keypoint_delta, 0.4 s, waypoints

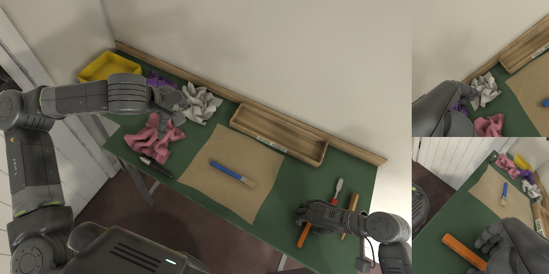R 345 758 152, 0 100 0, -85 0 53, 34, tips 15 22 125, 21 71 125, 4 71 125, -13 72 121, -28 73 109. L -71 544 387, 0 100 0, -49 0 -87, 96, tips 15 12 123, 21 -106 124, 4 -106 125, -13 -107 122, -28 -104 102. Base. Camera 775, 3 85 52, 100 -4 0

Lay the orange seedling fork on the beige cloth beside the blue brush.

R499501500490500507512500494t500508500i500495500m500495500r500495500l500495500 L500500500 B500500500
